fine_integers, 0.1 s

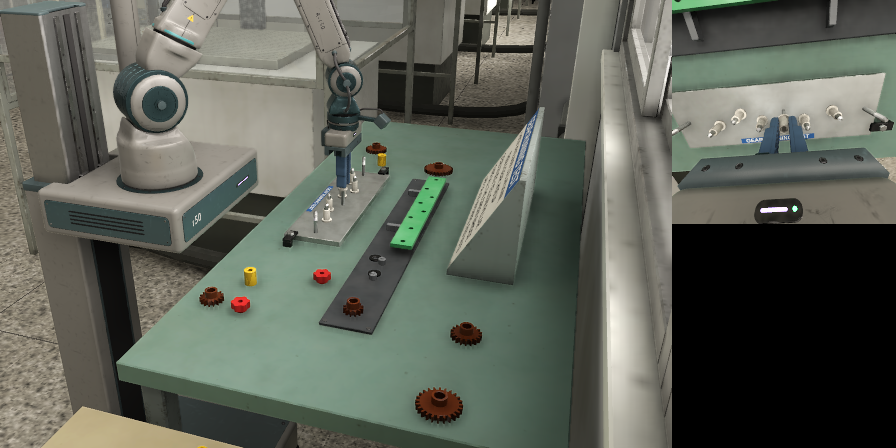R 358 241 71, 0 0 -100, -1 -100 0, 13. Base. Camera 783 -1083 632, -29 86 -43, 95 31 0
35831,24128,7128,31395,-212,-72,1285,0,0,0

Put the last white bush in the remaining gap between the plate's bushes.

35839,24124,5860,31392,-202,-66,0,1,0,1
